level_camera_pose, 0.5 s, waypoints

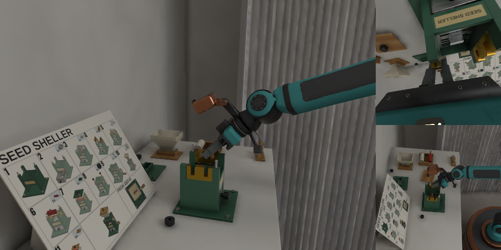R 62 305 821, -70 69 18, -25 0 -97, 16. Camera 446, 0 25 97, 100 -1 0
R516576455430569518475500403016

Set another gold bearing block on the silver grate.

R516578455430569518475500403000
